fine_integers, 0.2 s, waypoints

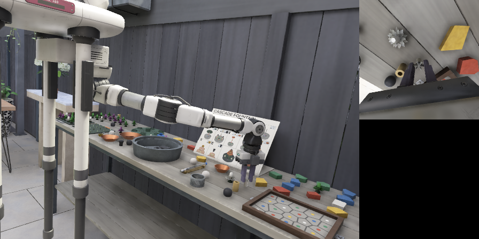R 655 -548 46, 1 0 -100, 86 -51 1, 24. Base. Camera -300 -1004 446, 73 67 -17, 69 -72 11
65492,-54750,4607,27195,15553,90,2444,0,0,0

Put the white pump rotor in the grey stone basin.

65419,-53381,8839,27169,15607,91,2089,-9,1,0
